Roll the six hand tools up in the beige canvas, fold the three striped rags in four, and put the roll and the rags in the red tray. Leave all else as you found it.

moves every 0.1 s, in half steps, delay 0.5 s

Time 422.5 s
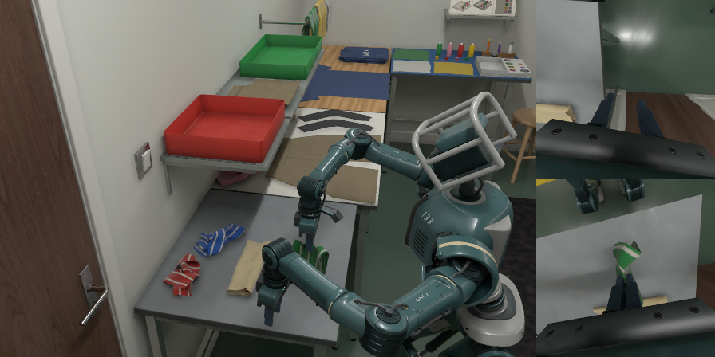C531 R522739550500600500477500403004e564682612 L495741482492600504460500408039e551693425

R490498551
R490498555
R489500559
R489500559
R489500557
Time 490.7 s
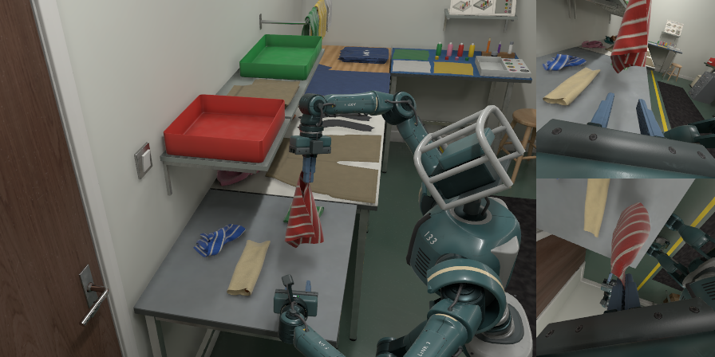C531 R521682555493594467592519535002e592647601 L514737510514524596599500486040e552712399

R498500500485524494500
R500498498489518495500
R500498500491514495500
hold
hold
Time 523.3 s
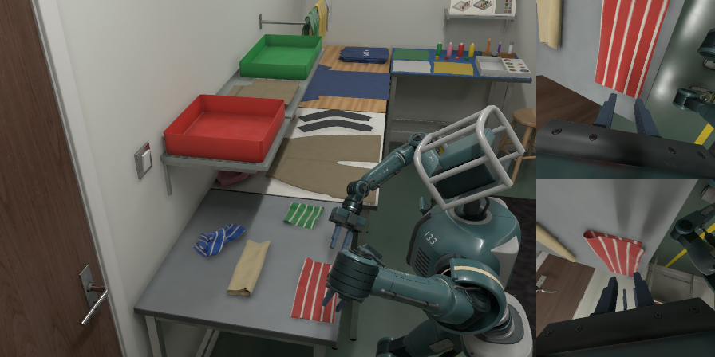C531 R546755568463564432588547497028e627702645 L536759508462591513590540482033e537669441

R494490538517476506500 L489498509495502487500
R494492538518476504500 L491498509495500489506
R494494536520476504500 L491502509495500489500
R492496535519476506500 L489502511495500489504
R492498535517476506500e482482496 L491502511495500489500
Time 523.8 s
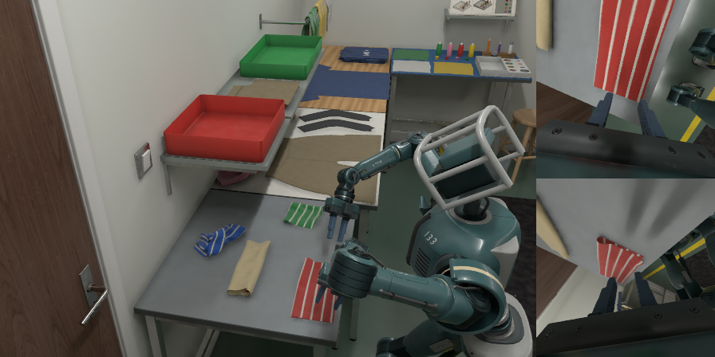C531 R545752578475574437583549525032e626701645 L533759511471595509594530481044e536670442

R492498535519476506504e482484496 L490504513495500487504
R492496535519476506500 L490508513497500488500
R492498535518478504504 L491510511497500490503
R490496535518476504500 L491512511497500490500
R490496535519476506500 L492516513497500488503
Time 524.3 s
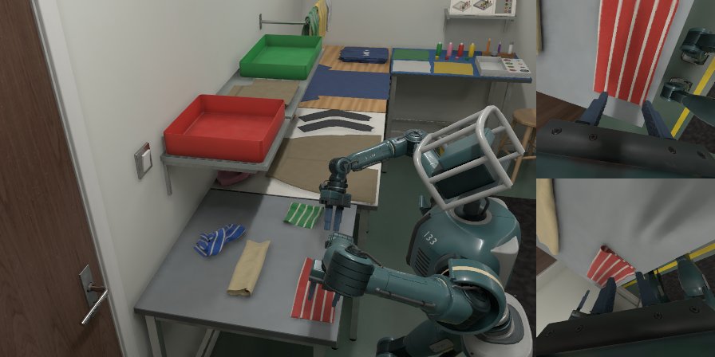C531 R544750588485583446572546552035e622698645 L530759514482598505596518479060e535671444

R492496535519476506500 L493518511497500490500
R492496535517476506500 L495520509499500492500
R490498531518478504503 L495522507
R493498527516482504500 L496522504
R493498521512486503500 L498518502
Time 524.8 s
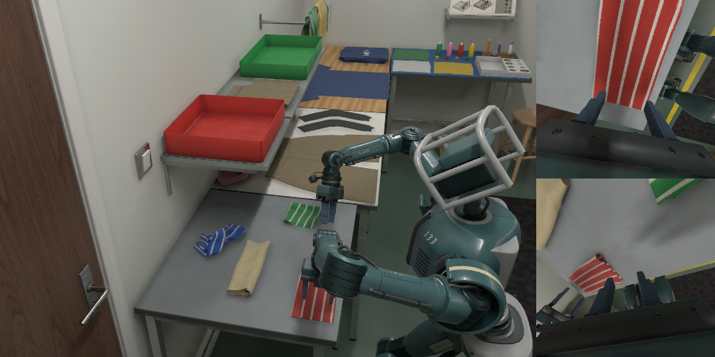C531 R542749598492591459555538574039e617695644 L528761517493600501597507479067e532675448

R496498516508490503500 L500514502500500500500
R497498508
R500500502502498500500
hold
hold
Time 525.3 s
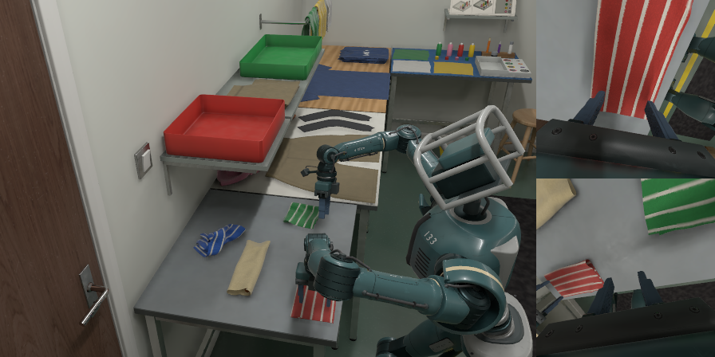C531 R539748607495596473535527590042e614693643 L526767519500600500598500479070e530680451

hold
L500502500
L500504500
L500508498
L500510498
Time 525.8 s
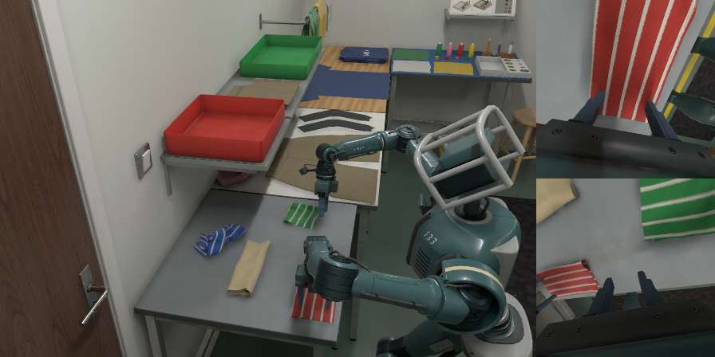C531 R539748609495597477530524592042e614693643 L526769520500600500598500479070e530682452

L500510500
L500510500
L500510500
L500510500498500500500
L500508500
L500500500
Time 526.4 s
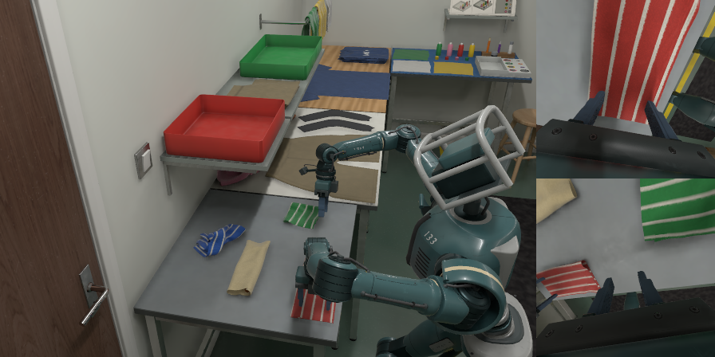C531 R539748609495597477530524592042e614693643 L526770520500600500598500479070e529682452

hold
hold
hold
hold
hold
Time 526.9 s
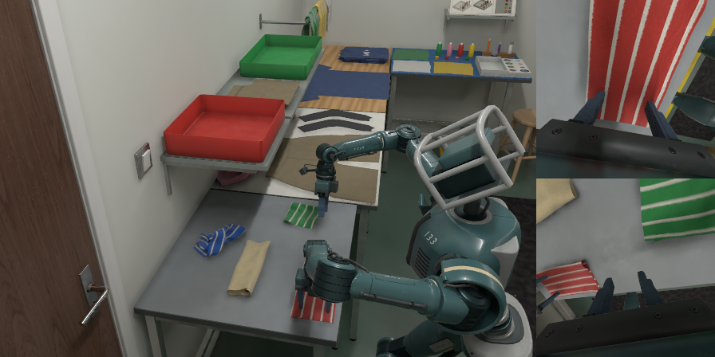C531 R539748609495597477530524592042e614693643 L526772520500600499598500479070e529683453

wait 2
L498502500
L497502494
L495502487
L494502481
L494504479
L494502479
L492502479
L494504479
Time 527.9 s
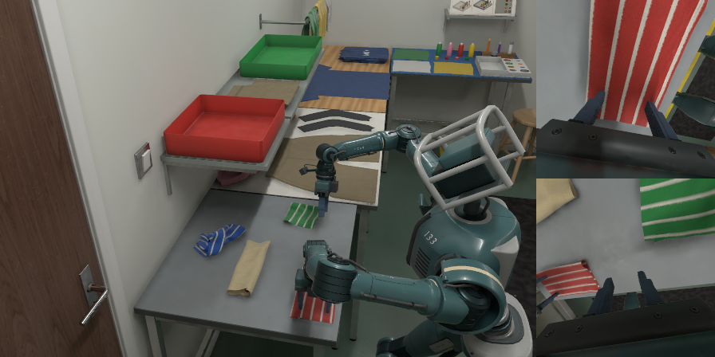C531 R539748609495597477530524592042e614693643 L526772519500600499598500479070e529683452

L494504479
L494502479
L492502479
L492504479
L494504479
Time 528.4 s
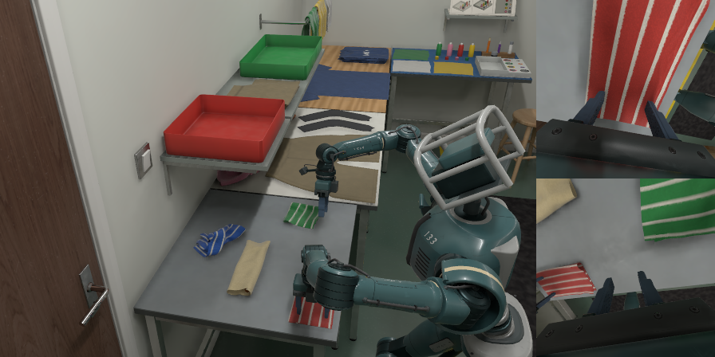C531 R539748609495597477530524592042e614693643 L524772514500600500598500479070e529683447

L494502479
L494504479
L494504479
L494502479
L492504479
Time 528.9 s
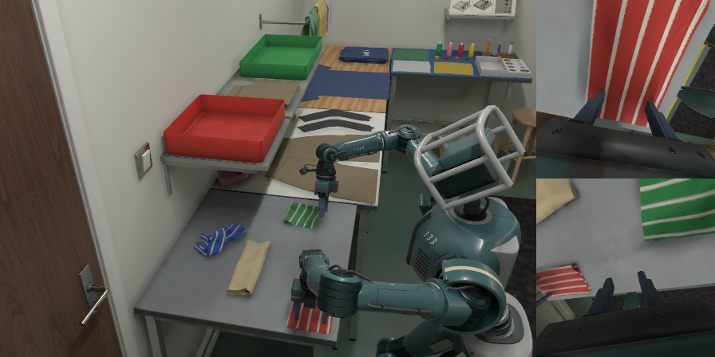C531 R539748609495597477530524592042e614693643 L523772508500600500598500479070e530683442

L492504479
L494504479
L494504479
L496502483
L497502492
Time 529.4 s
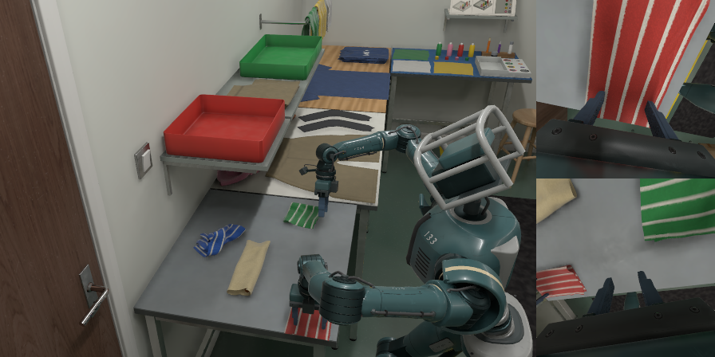C531 R539748609495597477530524592042e614693643 L521772503500600500598500479070e531684437

L498504498
hold
hold
L498488498
L498474496500502502500
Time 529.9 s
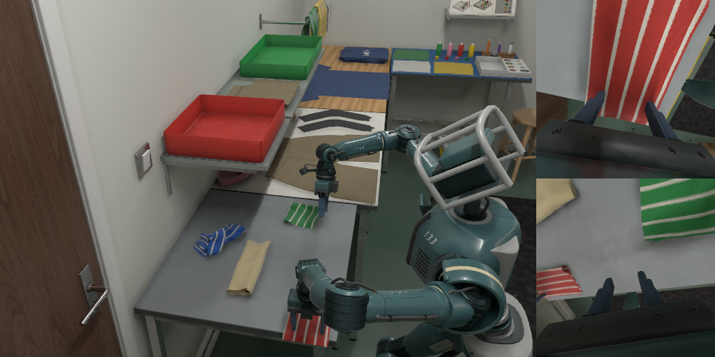C531 R539748609495597477530524592042e614693643 L520772499500600500598500479070e533684433

L497464494504506502500
L495462489507512505500
L496472485513518508500
L496486485517522510500
L494492485517524512500
L494494485517526512497
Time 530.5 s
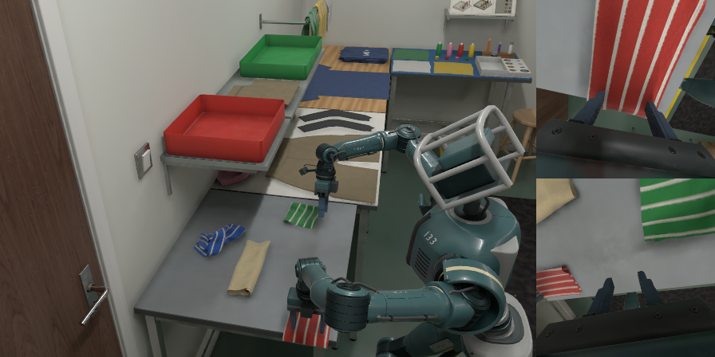C531 R539748609495597477530524592042e614693643 L520770498500600500598500478070e533683432

L494494485517524510500
L494494485517524510500
L496494485517524510500
L496492483517524510500
L496492483519526512500
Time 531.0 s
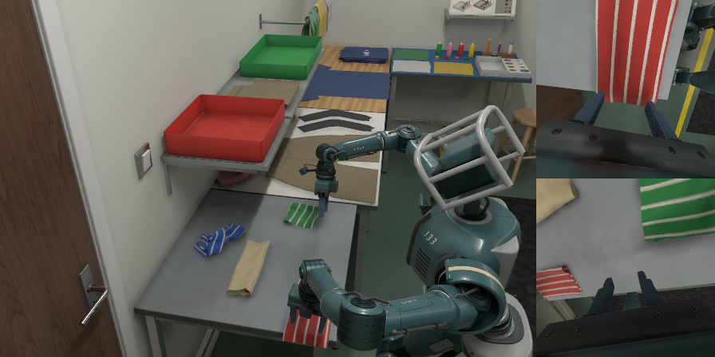C531 R539748609495597477530524592042e614693643 L518763495493599513592511462070e539683419

L496492483519526512500
L496492483517524510500
L498492486517524510500
L496492485517526510500
L496492485517526512497
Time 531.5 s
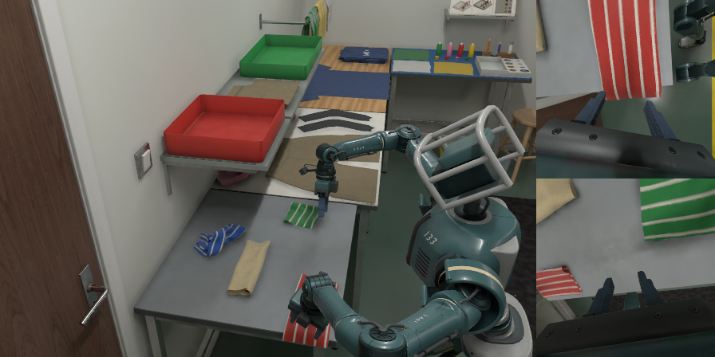C531 R539748609495597477530524592042e614693643 L517761490488594531579528445067e547689405

L498498486517524512500
L497500488519524510500
L499508492517526510500
L498514496517526510500
L498516496517526512500
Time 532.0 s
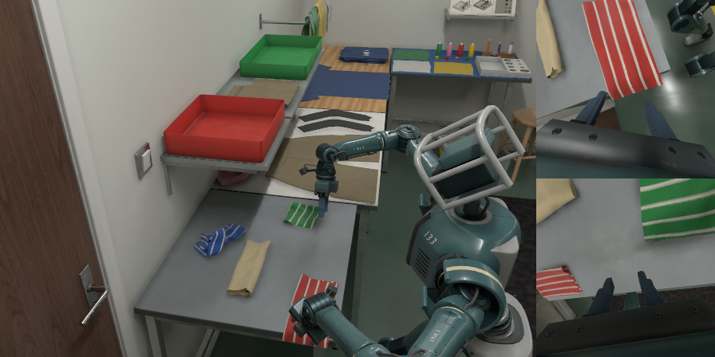C531 R539748609495597477530524592042e614693643 L516759486489586550560546435067e558696394

L498516496517526512500
L498518496519524512500
L498518496519524512500
L499518494517526512500
L499516494515524510500
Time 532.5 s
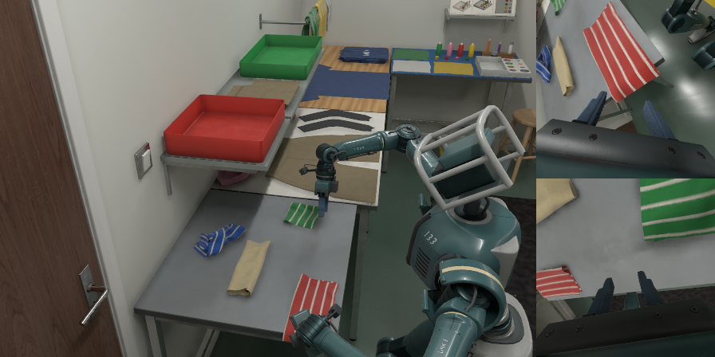C531 R539748609495597477530524592042e614693643 L515760484494575566539562432064e564702390

L500512496513520508500
L502508498509516507500
L502508502509512507500e495518505
L500508500507510505497e502534502
L500508500507512505497e506546501
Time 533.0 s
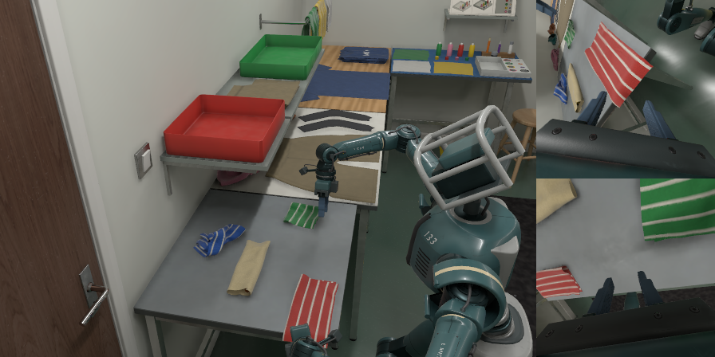C531 R539748609495597477530524592042e614693643 L515764482503563578516577438064e564706390

L500506500507512505500e510560503
L500506498505510505500e514562504
L502508498505510505500e515562506
L500506500508508503500e515568512
L500512502508508503500e516570516
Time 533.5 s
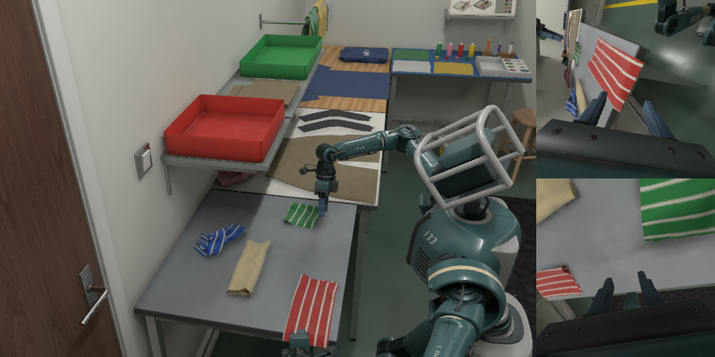C531 R539748609495597477530524592042e614693643 L515767482511555583502583444061e563711391

L504520515507508505500e511572525
L507522527507508505500e507562527
L506520531
L503512523
L503504512
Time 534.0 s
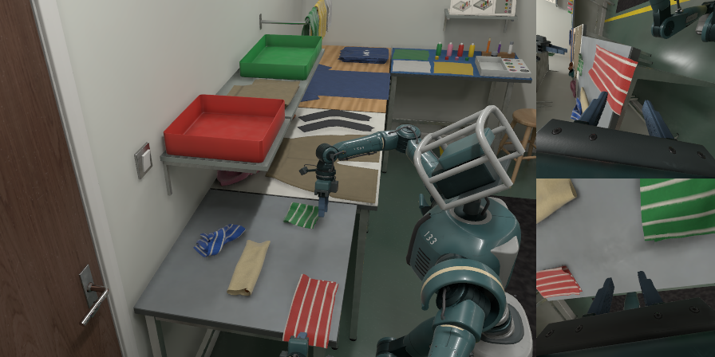C531 R539748609495597477530524592042e614693643 L515769482518550585493586450061e566728392

hold
L500500500
hold
L500500502
L501500506
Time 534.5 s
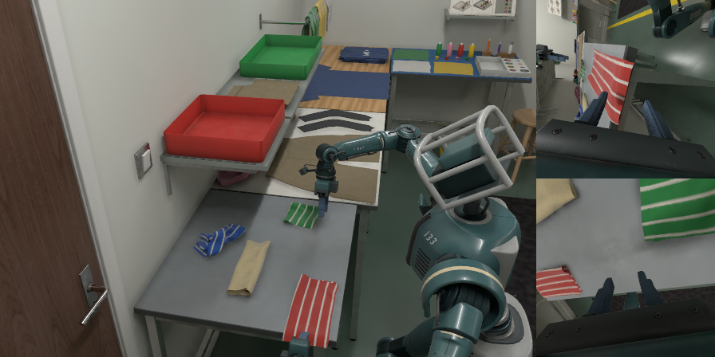C531 R539748609495597477530524592042e614693643 L516774487521547586488588455061e567741398

L503500510
L505500513500500498500
L504500517
L506502519
L506502521
L504500519498498500500
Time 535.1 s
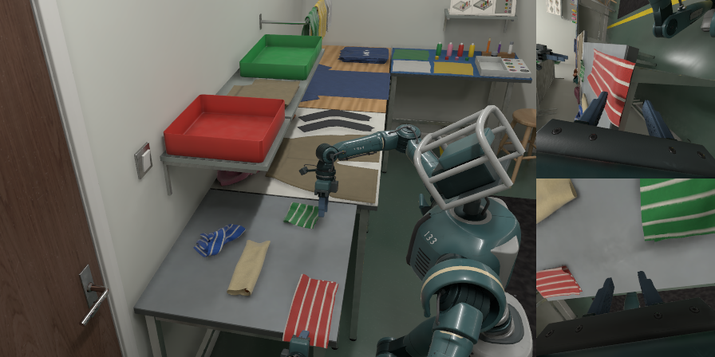C531 R539748609495597477530524592042e614693643 L517774488521547586488588455061e567741398

L504500515
L503500510
L501500506
hold
hold
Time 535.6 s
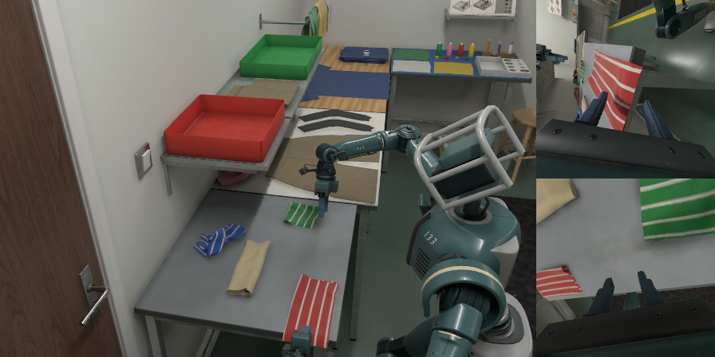C531 R539748609495597477530524592042e614693643 L518774493521547586489588454061e566743400

L500500500500500498495
L502498502
L501494506502500500480
L500492502
L500490498
L498490496500500500489
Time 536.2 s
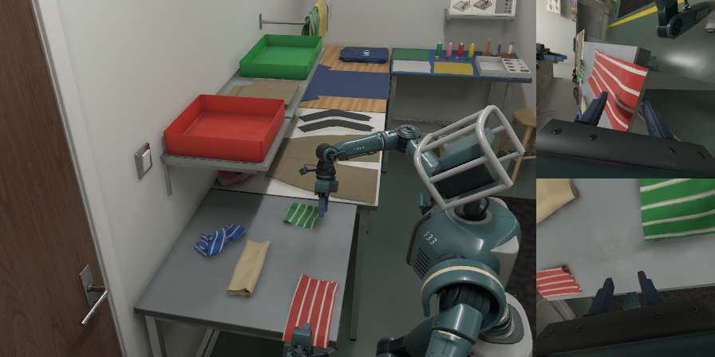C531 R539748609495597477530524592042e614693643 L518774495520547586489588454061e565744400

L498490496
L498494496
L498496496
hold
L500500500
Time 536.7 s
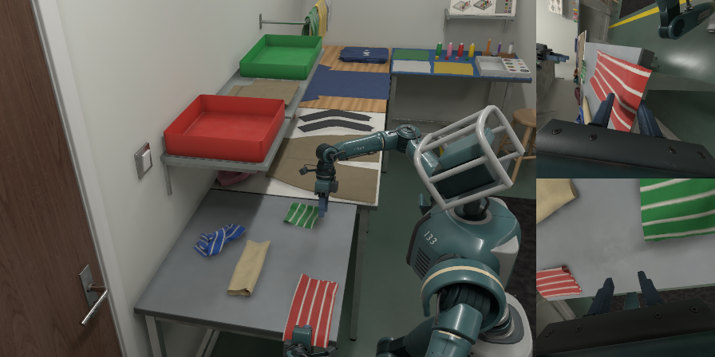C531 R539748609495597477530524592042e614693643 L519772496521547586490589455038e565743400

hold
hold
L500502496500500500472
L499504492
hold
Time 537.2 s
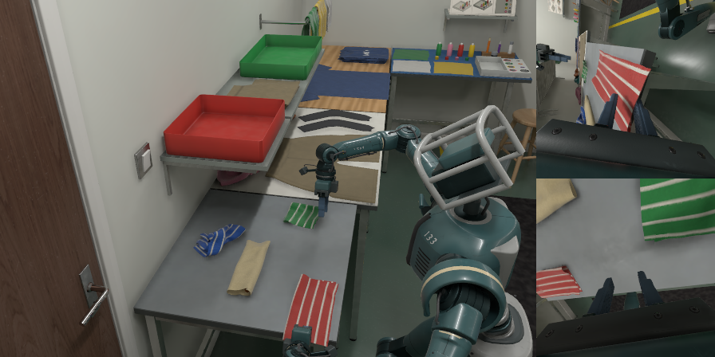C531 R539748609495597477530524592042e614693643 L518771495521547586490589455028e565742400

hold
hold
L500502498498500502500
hold
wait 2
L500500502494500501500
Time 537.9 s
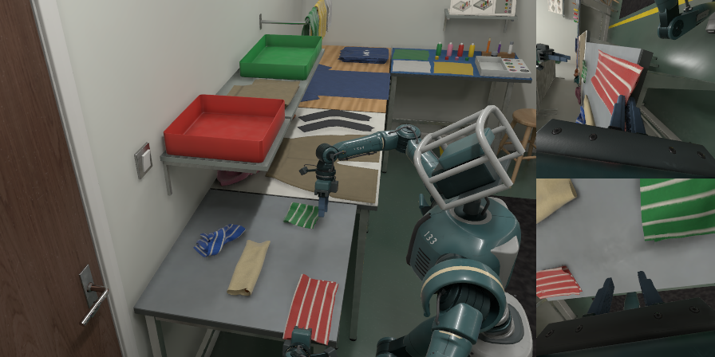C531 R539748609495597477530524592042e614693643 L518771494521546586490589455003e566742399

L500492504488500503500
L501484506484500502500
L503476510481500504500
L504472515477502505500
L502470516475502505500
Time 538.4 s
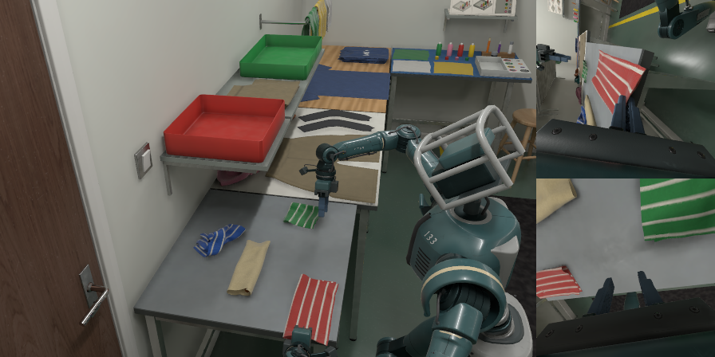C531 R539748609495597477530524592042e614693643 L518771494520547586489588455002e566742399

L504470521475500505500
L505472523475500505500
L505476525473500505500
L505476527473500507500
L507476527475500507500
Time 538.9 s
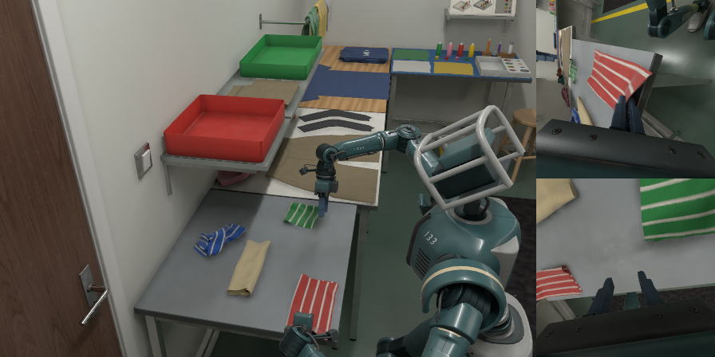C531 R539748609495597477530524592042e614693643 L519765497519562576485578439002e561738400

L507478527475500507500
L505480529475500505500
L507484529473500505500
L508488531473500507500
L508492533475502507500
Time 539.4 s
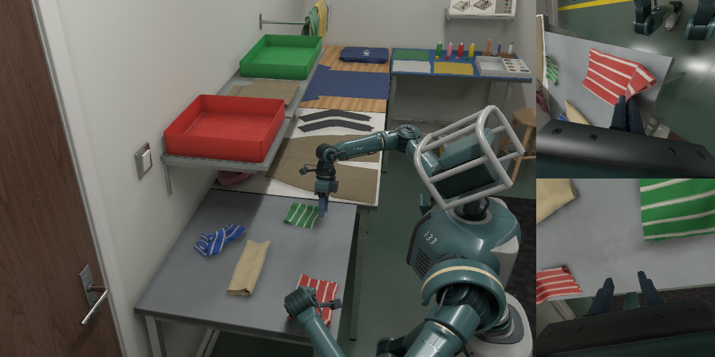C531 R539748609495597477530524592042e614693643 L520758503514580558481560422002e551734407

L508492533475502505500
L508492533473500505500
L508492533473500507500
L508494533475500507500e472462567
L508500533475500507500e477454564
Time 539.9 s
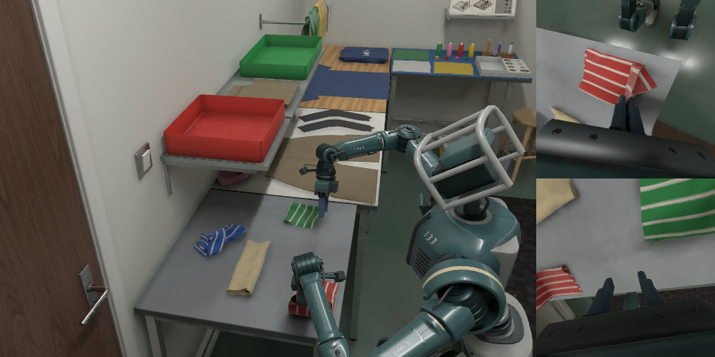C531 R539748609495597477530524592042e614693643 L522754511509593537478538410002e539730422

L508504533475500505500e480450564
L508506535473500505500e484448569
L508506533473500507500e490450571
L508506531475500507500e496454570
L508508531475500505500e500454570
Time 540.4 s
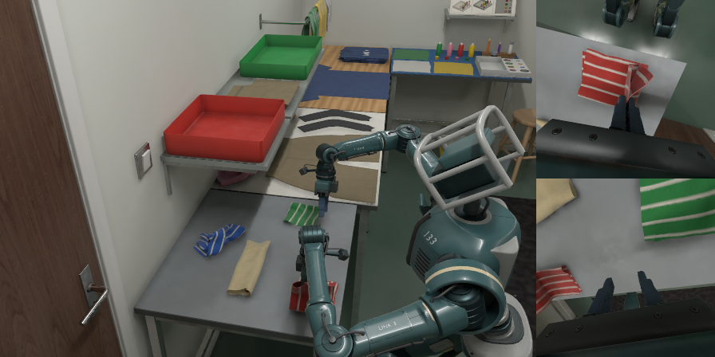C531 R539748609495597477530524592042e614693643 L524752520503599513477513404002e529723440

L508512531475500505500e507458577
L506514531475500507500e512466574
L507518529475502507500e517472578
L507522527475502507500e522474575
L505522525477500505500e526476573
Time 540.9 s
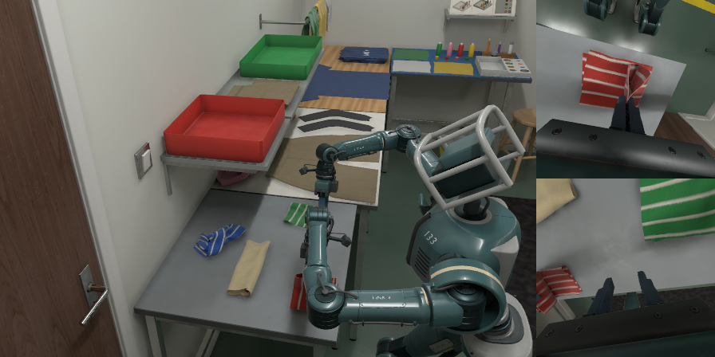C531 R539748609495597477530524592042e614693643 L527754529497599488477487404002e526709459

L506516521479500504500e527482566
L504512517483500504500e524490551
L503508510490500503500e516494532
L501504506e508498517
hold
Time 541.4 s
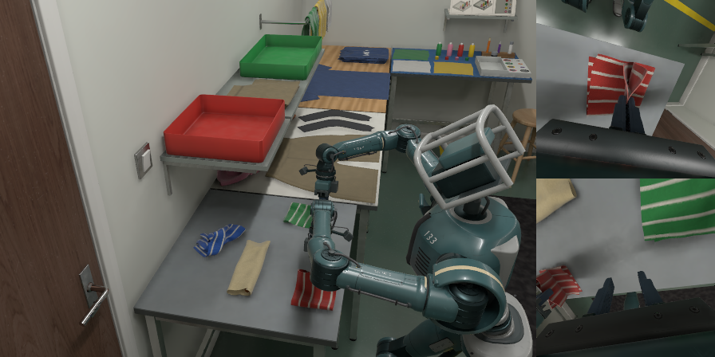C531 R539748609495597477530524592042e614693643 L529759537491593464478463410002e530700480

hold
hold
hold
hold
L500502500498500502500
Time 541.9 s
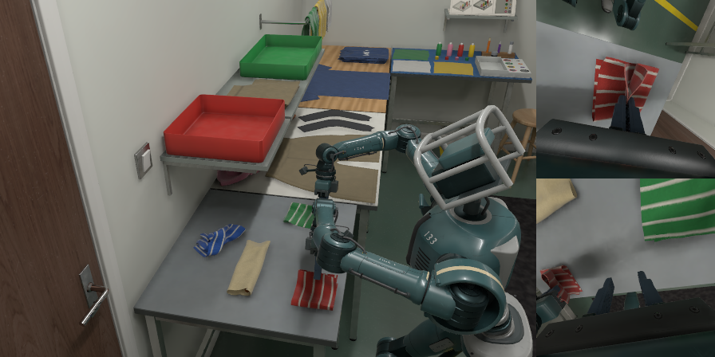C531 R539748609495597477530524592042e614693643 L529762541490588454479453414002e535697492

L502506502496500502500
L501508506
L501510506496500502500
L502510504
L501508506498500502500
L499508506496500502500
L501508506
L501508506496500502500
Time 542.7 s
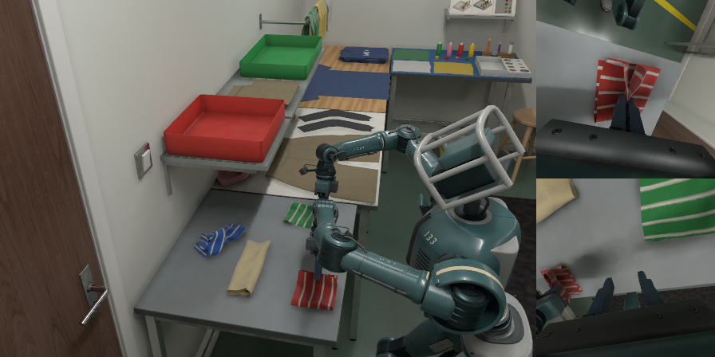C531 R539748609495597477530524592042e614693643 L530763541489587453480451415002e536698494

L501508506
L501510506496500502500
L501510506
L502508504496500502500
L502508504
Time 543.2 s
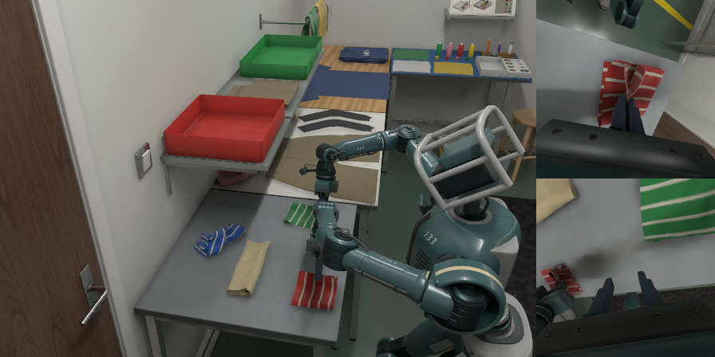C531 R539748609495597477530524592042e614693643 L530765543488586450480448417002e538700497

L501506506496500500500
L502506504
L500504502
hold
hold
